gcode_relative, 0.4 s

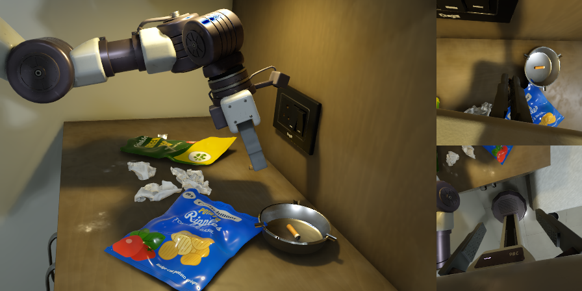R 298 -82 323, 0 0 -100, 0 -100 0, 104. L 706 -7 63, 36 -23 -90, -29 -95 12, 7. Camera 430 -558 353, 31 87 -38, 95 -31 7

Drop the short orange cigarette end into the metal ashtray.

T1 G91 G1 X0.0 Y-0.3 Z0.0
T2 G91 G1 X-2.6 Y-77.5 Z-11.6 A-2.2 B-2.3 C-3.4 S6.6
